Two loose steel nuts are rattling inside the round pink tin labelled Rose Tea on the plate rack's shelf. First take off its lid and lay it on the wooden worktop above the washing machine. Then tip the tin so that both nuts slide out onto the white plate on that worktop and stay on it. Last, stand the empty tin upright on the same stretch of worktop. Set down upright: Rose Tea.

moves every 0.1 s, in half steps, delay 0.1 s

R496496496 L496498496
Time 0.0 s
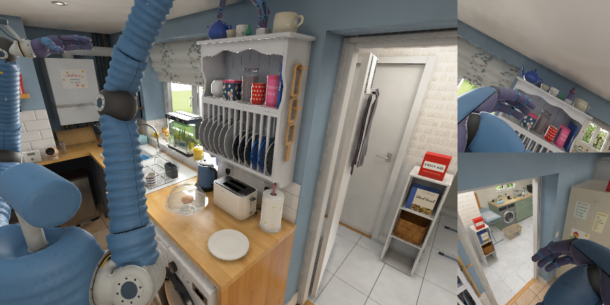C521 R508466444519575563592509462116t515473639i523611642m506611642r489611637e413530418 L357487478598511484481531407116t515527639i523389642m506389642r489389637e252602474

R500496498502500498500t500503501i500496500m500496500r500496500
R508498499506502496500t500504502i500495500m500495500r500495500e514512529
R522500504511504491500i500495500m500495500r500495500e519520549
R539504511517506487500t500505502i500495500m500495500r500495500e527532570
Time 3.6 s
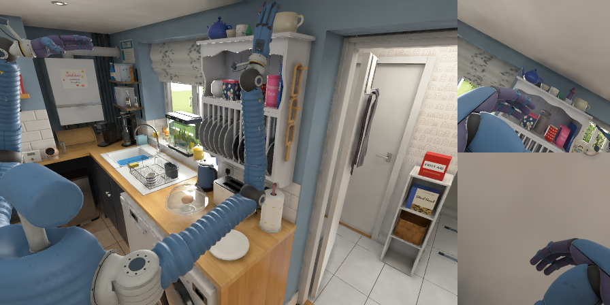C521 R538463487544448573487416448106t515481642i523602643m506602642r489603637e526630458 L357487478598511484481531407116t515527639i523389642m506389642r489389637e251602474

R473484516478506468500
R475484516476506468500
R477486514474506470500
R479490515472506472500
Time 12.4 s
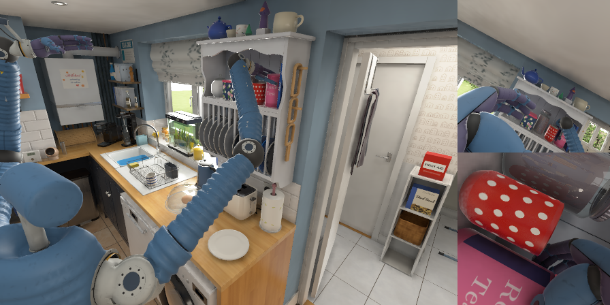C521 R561519548592536485518495598099t516469634i524584643m507583643r489582637e517574437 L357487478598511484481531407116t515527639i523389642m506389642r489389637e251602474

R476480476
R462484463
R451488450
R446492444
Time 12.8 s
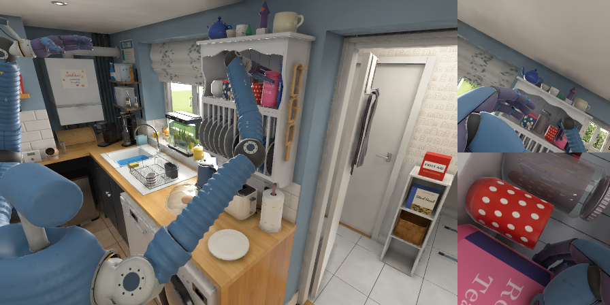C521 R555516543592536486517495598099t516470635i524584643m507583644r489579636e518573435 L357487478598511484481531407116t515527639i523389642m506389642r489389637e251602474

R444494444e517506483
R442494446e515504483
R444494446e513504487
R446494448
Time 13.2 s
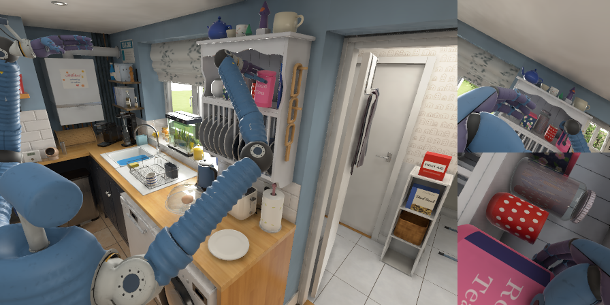C521 R544516531592536486517495598099t516470635i524584643m507583644r489579636e523574429 L357487478598511484481531407116t515527639i523389642m506389642r489389637e251602474

R453496455
R466494468
R479494481
hold
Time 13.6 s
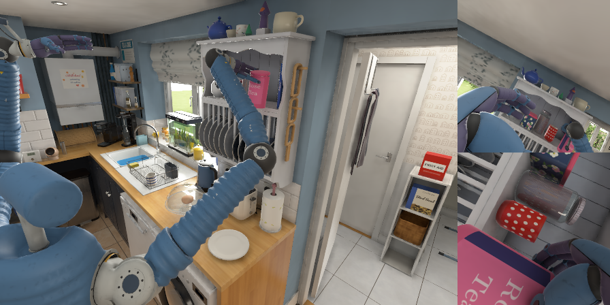C521 R536516523592536486517495598099t516470635i524584643m507583644r489579636e526574425 L357487478598511484481531407116t515527639i523389642m506389642r489389637e251602474

R494496496
hold
hold
hold
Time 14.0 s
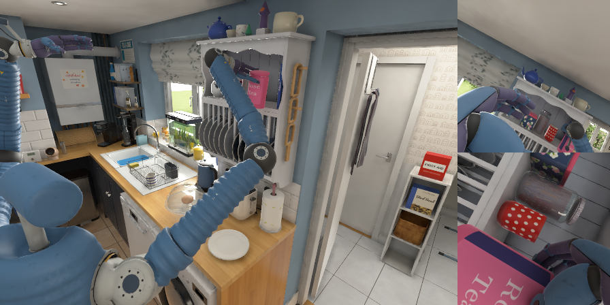C521 R536516523592536485517495598099t516470635i524584643m507583644r489579636e526573425 L357487478598511484481531407116t515527639i523389642m506389642r489389637e251602474

hold
R496494496
hold
hold
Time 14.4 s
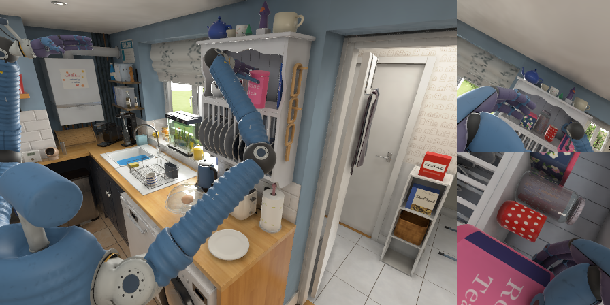C521 R536516523592536485518495598099t516470635i524584643m507583644r489579636e525573425 L357487478598511484481531407116t515527639i523389642m506389642r489389637e251602474

R487498489500496500500
R475500482500492498500
R462504473500488498500
R448512466500482500500
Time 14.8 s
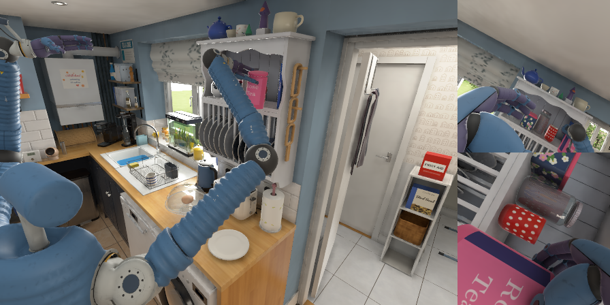C521 R533516521593535489514495599099t516470635i524584643m507583644r489579636e527574424 L357487478598511484481531407116t515527639i523389642m506389642r489389637e251602474

R435522461500476500500e533530480
R427532459500472498500e536534478
R428546465500472500500e539544483
R436562475500474500500e541552487
